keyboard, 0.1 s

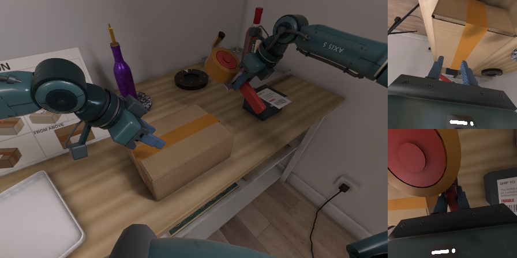R 148 326 544, -39 88 27, 77 15 62, 22. L -91 316 302, 47 83 32, -55 -1 83, 42. Base. Head -15 44. Camera 1232, 0 69 72, 100 0 0

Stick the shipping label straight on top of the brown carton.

R> d6 f20 w1 k4 e1 l7 x22 L> f1
